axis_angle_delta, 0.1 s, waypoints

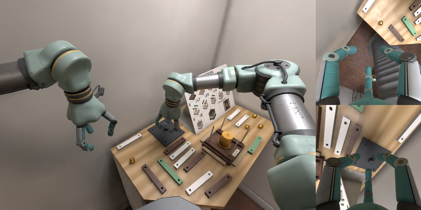R 519 -241 120, 13 4 -99, 94 30 13, 44, tips 0 -30 146, 26 15 147, -26 15 147. L 448 44 253, 0 0 -100, 0 -100 0, 63, tips 0 40 147, 34 -20 147, -34 -20 147. Base. Camera 107 -33 603, 74 -29 -61, -36 -93 0

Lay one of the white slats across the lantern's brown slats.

right position: 3.3 8.5 -2.9; rotation: 0.12 -0.16 -0.98 2.0; gripper: 4.5; thumb: 0.0 -0.1 0.0; index: 0.0 0.0 0.0; middle: 0.0 0.0 -0.1
left position: 0.0 0.0 0.0; rotation: -0.94 -0.30 -0.15 0.1; gripper: 6.4; thumb: 0.0 0.1 0.0; index: 0.0 0.0 0.0; middle: 0.0 0.0 0.0
base: 0.0 0.0 0.0
